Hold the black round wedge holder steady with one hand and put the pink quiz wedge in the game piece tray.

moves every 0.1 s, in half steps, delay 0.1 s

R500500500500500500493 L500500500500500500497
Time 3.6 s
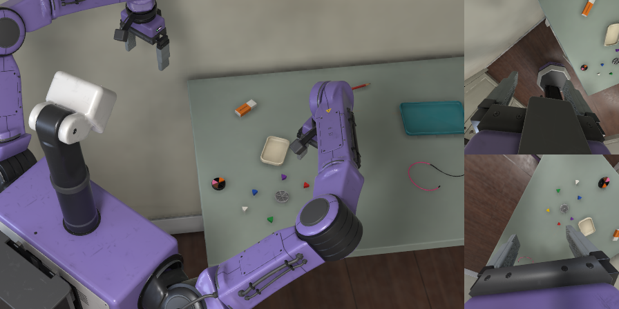C552 R549839510500600500422500563094e539773427 L450823581500600500578500437094e386753528

R492506502504506502500 L504506494500506500500
R480514505508518508489 L513516484500516500492
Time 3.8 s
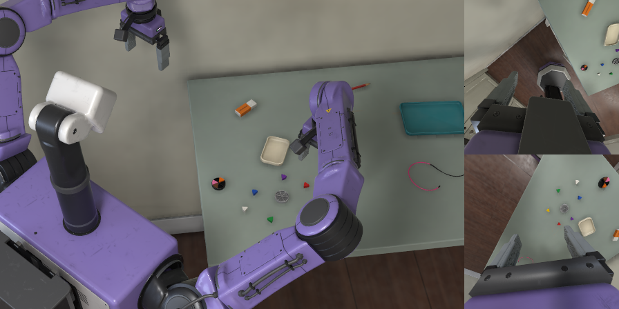C552 R549839510500600500422500563087e539773427 L450823581500600500578500437091e386753528

R462526509513532514500 L523530469500528500500
R449536514517544521489 L534542457500540500494
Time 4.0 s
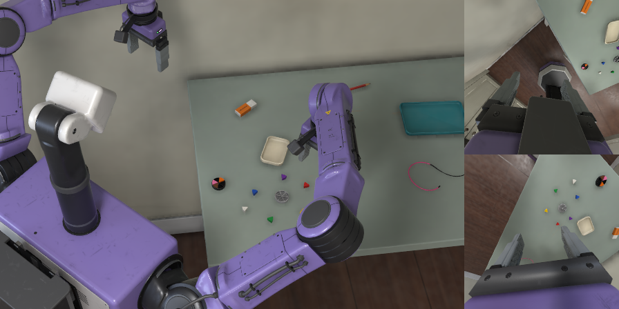C552 R547841510498600502425497567076e539773426 L451825579500600500575500434086e386753528

R439542516519550525500 L538548451500546500500
R435546518519554529489 L540552447500550500495
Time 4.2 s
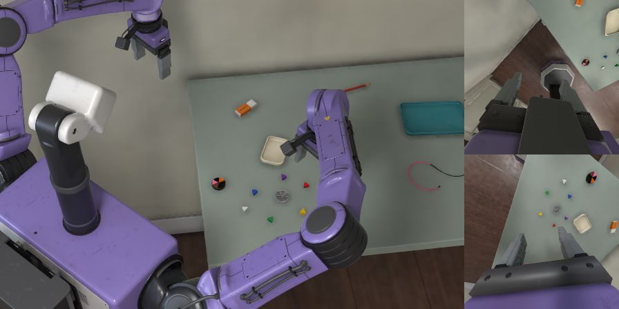C552 R543844511493599508435489575065e541775425 L453828576500600500567500426080e386753529

R433546520519554533500 L540554447500550500500
R433544520517556535488 L540554447500552500495
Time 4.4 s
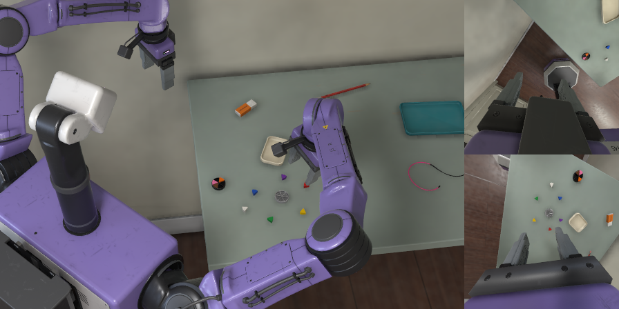C552 R538847513487598515448481583054e543778423 L457833572500600500556500417075e387754530

R433544522517554537500 L542554447500552500500
R433542522515554539489 L542556447500552500495e521520523
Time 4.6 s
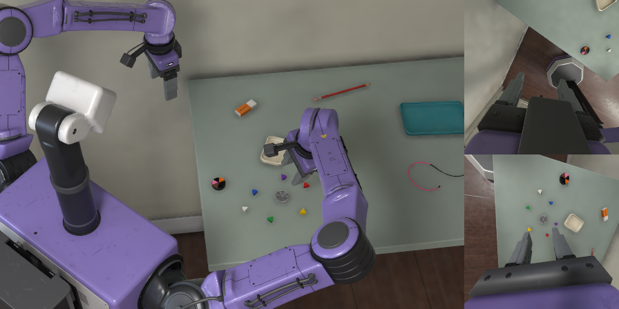C552 R532851514480596522464472589042e545781421 L460837567500600500543500410070e389755531

R433544522513552540500 L540556449500550500500
R435542524510552542489 L540556449498550498494
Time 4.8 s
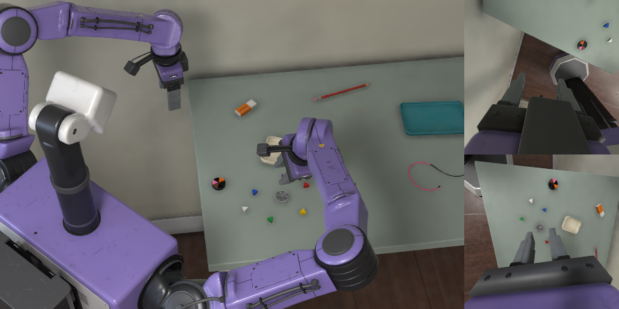C552 R527855516474592529481466592031e547784419 L463842563499600500529501404065e391756532

R435542524508550544500 L540556449498550498500
R435542524506548544489 L540556449498552500495
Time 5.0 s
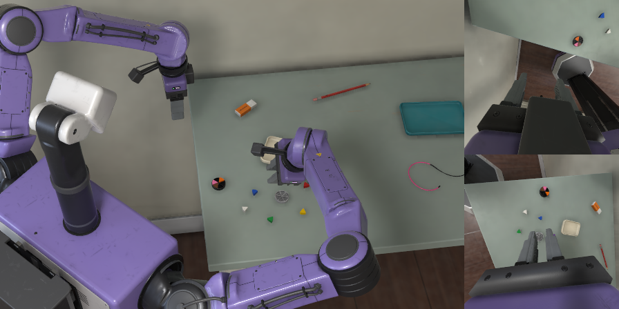C552 R521858518469588536499462593020e548788418 L467846559500600500515500401059e393758534

R435542526506546546500 L540556449500552500500
R435540526504546548492e510536508 L542556449500552500496
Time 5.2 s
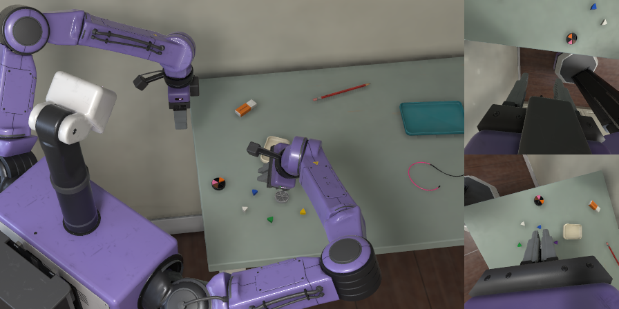C552 R516862520463583541516462591008e550791418 L470851555500600500501500400054e396760536

R435540528502544550500 L540558451500550498500
R437538530502542552500 L540558451500550498500
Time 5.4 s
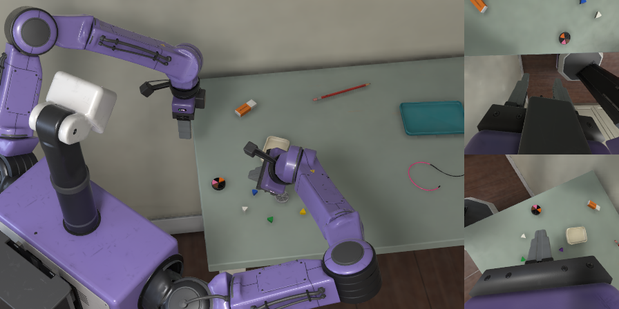C552 R511865522458577547532464587000e551794418 L473856551499600500486500401050e399762537

R437538532500540554500 L540558453500550498500
R439536534500538556500 L540558453500552500500
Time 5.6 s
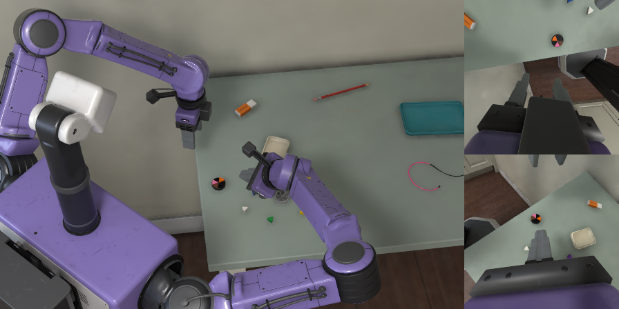C552 R506868525453571553547470583000e551797420 L477860547500600500472500404050e403764538

R443534534498536554500 L540558455500550500500
R447532536496532552500 L535556459500546500500e541542516
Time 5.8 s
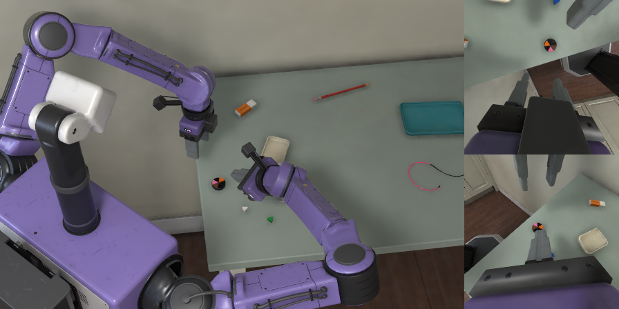C552 R501871528448563558560479577000e552802422 L480865543499600500458500409050e407766539

R455526534496526546500 L529550467498540498500e536538513
R463520531499520538500 L523542475498532498500e528534511
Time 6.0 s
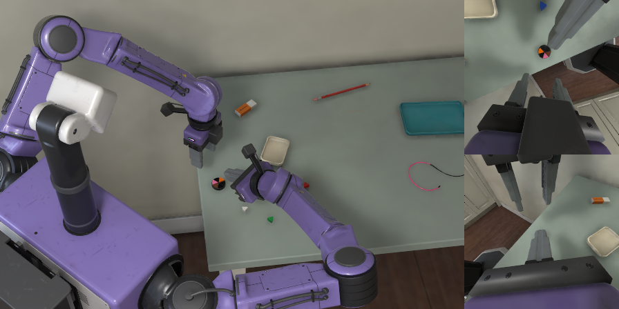C552 R496873530445556562569489571000e552808423 L483870540499600500447500415050e411770540

R475512523499514526500 L515530485500522498500e520522505
L508516490
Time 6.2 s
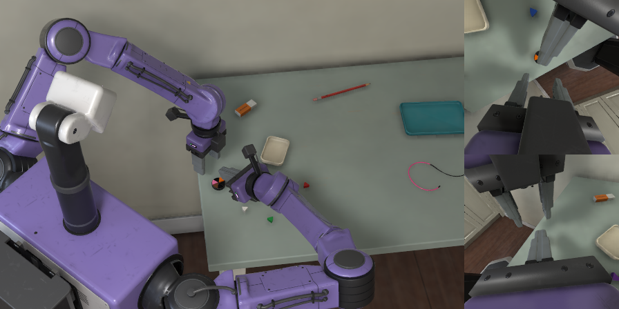C552 R493875533443551564574497568000e552813425 L485873538500600499439499421050e414773541

hold
L500500498500502500500
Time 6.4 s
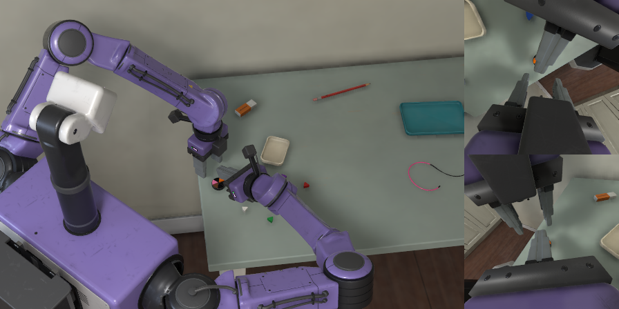C552 R492876534442549566575500566000e552816426 L485875537500600500437500423050e415774541

hold
hold
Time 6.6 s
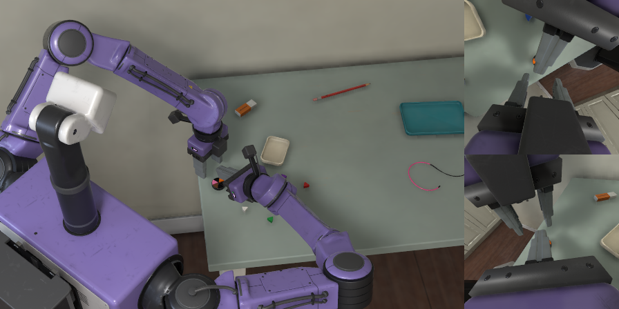C552 R492876534442549566575500566000e552817426 L485875537500600500436500423050e415774541

R500514500 L502512500
R500526498 L502522500
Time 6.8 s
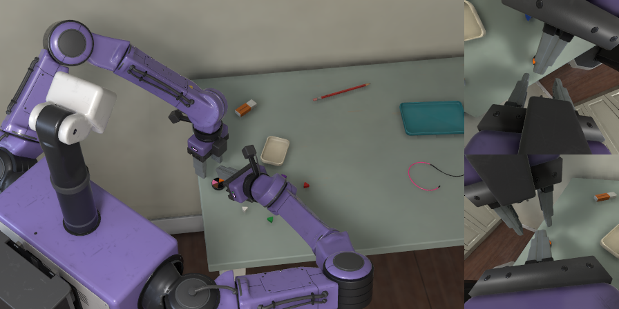C552 R492876534442549566575500566000e552817426 L485875537500600500436500423050e415774541

R500538498500502500500 L502534500
R502542498 L502540500
